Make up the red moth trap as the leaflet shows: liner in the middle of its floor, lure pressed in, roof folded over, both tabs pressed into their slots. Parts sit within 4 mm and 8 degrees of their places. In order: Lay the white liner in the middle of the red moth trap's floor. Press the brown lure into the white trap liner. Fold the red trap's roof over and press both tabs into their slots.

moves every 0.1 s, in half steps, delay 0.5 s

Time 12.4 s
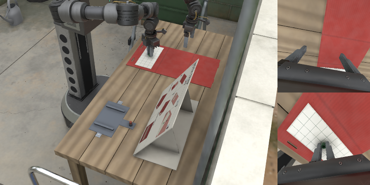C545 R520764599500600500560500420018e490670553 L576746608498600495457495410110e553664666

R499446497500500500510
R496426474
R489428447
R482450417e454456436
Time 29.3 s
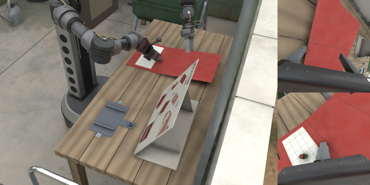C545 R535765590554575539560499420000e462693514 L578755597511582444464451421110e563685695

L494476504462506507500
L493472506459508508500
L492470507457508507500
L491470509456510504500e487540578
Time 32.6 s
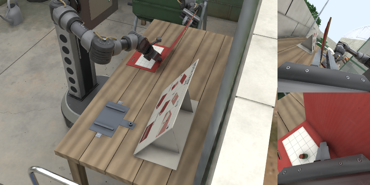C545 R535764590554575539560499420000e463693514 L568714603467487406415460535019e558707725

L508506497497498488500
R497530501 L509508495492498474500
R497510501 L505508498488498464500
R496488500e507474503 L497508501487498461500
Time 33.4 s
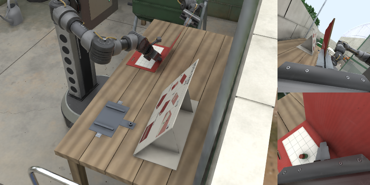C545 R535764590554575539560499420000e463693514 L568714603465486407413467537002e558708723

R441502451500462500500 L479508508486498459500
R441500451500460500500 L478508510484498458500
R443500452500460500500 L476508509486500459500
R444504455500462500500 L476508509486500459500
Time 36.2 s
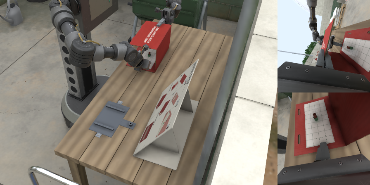C545 R511764572526576560592499462000e442688502 L530728618449501414508600497002e556694735

L489532506484500462500
L489534506484500462500
L494534504484500462500
L495532502483502464500e495524506
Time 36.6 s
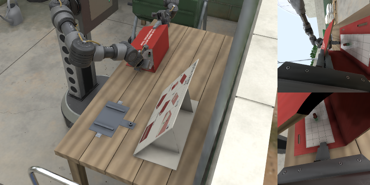C545 R511764572526576560592499462000e442688502 L525733620450505413534593486002e556694736

L499526502485502469500
L499522502490502478500
L502514501493500486500
L503510499494500493500
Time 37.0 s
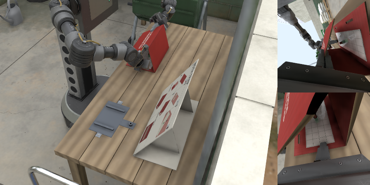C545 R511764572526576560592499462000e442688502 L522738622452509413557579477002e555697737

L504506500
hold
hold
hold
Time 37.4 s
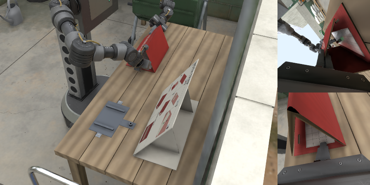C545 R511764572526576560592499462000e442688502 L521743622454511412572562471002e555700738

hold
L504508500495500496500
L503512499494502489500
L502516501494502489500
L499514502495502491500
L499516502
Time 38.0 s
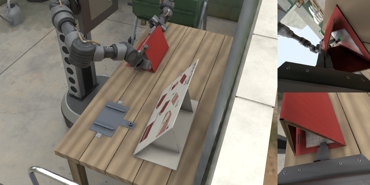C545 R511764572526576560592499462000e442688502 L520744622455512412575559470002e554700738

L502516501498500499500
L503516499
L504514500
hold
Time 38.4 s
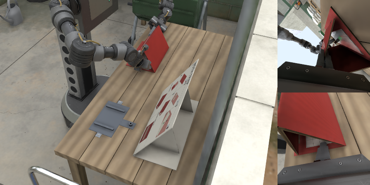C545 R511764572526576560592499462000e442688502 L520746622455512411579552468002e554701738

hold
L503504499
L503496499
L503494499
L503494499499502502500
hold
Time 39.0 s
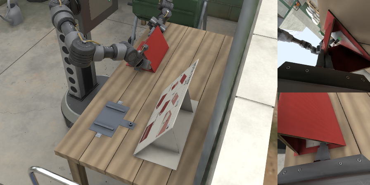C545 R511764572526576560592498462000e442688502 L519746623456512411580550467002e554702738

hold
L502500501
L502504501499502502520
hold
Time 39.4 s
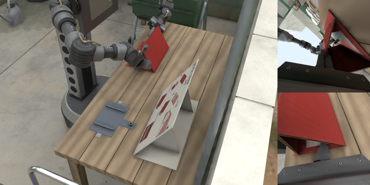C545 R511764572526576560592499462000e442688502 L519746623456513411580550468002e554701738

L501502498499502502500
hold
hold
hold
R500512500 L505500504
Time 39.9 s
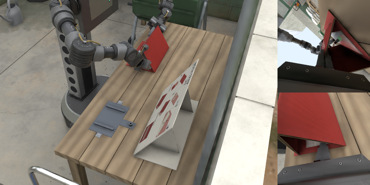C545 R511764572526576560592499462000e442688502 L520746623456513411580550467002e554702738

R497494497 L514498522
R493474490 L525494546500500500528
R485454469e470462489 L536486571e471468568
R474444445500500500540e449456482 L542474587e459466582
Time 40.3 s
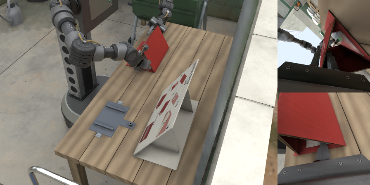C545 R511764572526576560592499462000e442688502 L519746623455512411580550467022e554702738

R466438425500500500540e435454479 L543462590e451466585
R465436421500500500540 L540456582e449468580
R472442435500500500534 L531460562e459474558
R482458452 L522470545e469484541
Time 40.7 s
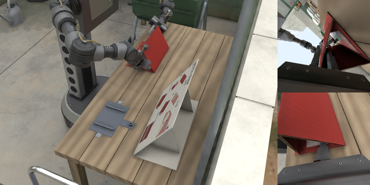C545 R511763571525576559592500461000e442686501 L522746627455512411579551467022e552700742

R492476474 L511484525e484488521
L505494509
hold
hold
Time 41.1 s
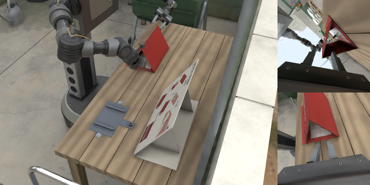C545 R505751559525576559592499461030e430678498 L530740643455512411580550467050e544694758

hold
hold
hold
L497500501
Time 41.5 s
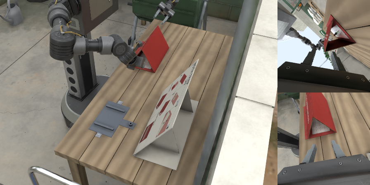C545 R503745552525576559592499461050e425674497 L533735649455512411580550467050e539691764

hold
hold
hold
hold
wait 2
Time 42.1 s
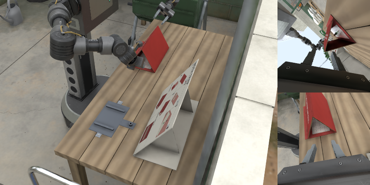C545 R503745552525577559592500461050e425674497 L533735649455512411580551466050e540691763

hold
hold
hold
hold
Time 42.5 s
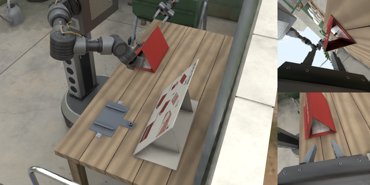C545 R503745552525577559592500461050e425674497 L533735649455512411580551466050e539691764

hold
hold
hold
hold
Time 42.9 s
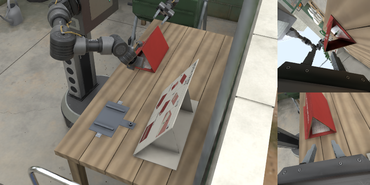C545 R503745552525577559592500461050e425674497 L533735649455512411580551466050e539691764

done
